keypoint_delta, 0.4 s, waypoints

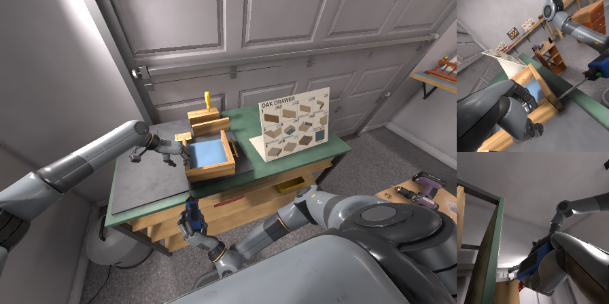R -136 587 207, -27 -2 96, -79 -56 -24, 36, tips 16 23 123, 26 73 125, 6 78 124, -15 69 121. L -217 536 412, 7 100 1, -96 7 -26, 29, tips 17 -23 123, 26 -69 124, 6 -68 124, -15 -70 121. Base. Camera 634, 0 75 67, 100 0 0

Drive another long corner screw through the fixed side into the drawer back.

R496500512491493496514509504t508544479i497470490m500484496r500500500 L499527500488498486498501488t500500500i500499501m500490505r500500500 B500500500
